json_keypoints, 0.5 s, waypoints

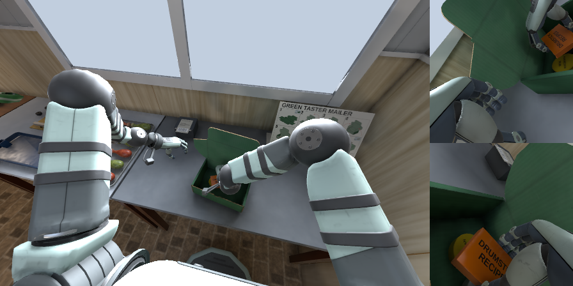R 450 62 74, 5 1 -100, 94 33 5, 51, tips 10 0 104, 17 63 105, 3 64 105, -11 65 102. L 493 259 151, 9 -12 -99, -63 76 -14, 45, tips 13 -11 104, 18 -67 105, 3 -68 105, -11 -68 102. Base. Camera 131 19 695, 64 13 -76, 21 -98 0
{"right": {"points": [443.5, 60.9, 194.0, 416.1, 50.4, 72.4, 483.0, 74.1, 76.0], "thumb": [10.4, -0.1, 104.2], "index": [17.3, 63.1, 105.3], "middle": [3.4, 64.0, 105.2], "ring": [-10.7, 64.5, 102.4]}, "left": {"points": [482.4, 273.3, 269.5, 472.2, 283.8, 146.1, 513.1, 234.8, 155.5], "thumb": [12.7, -10.6, 104.1], "index": [17.9, -67.5, 105.0], "middle": [3.0, -68.0, 104.8], "ring": [-10.8, -67.7, 102.2]}, "base": [0.0, 0.0, 0.000]}

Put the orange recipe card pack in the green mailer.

{"right": {"points": [443.4, 60.0, 152.3, 423.0, 51.8, 31.1, 475.8, 70.5, 33.9], "thumb": [12.4, 18.9, 104.2], "index": [16.8, 53.5, 103.6], "middle": [3.6, 59.5, 104.2], "ring": [-10.1, 60.7, 101.3]}, "left": {"points": [482.3, 271.7, 269.8, 472.2, 282.6, 146.4, 513.1, 233.5, 155.6], "thumb": [12.7, -10.2, 104.1], "index": [17.7, -67.3, 105.2], "ring": [-10.8, -67.9, 102.3]}, "base": [0.0, 0.1, 0.000]}
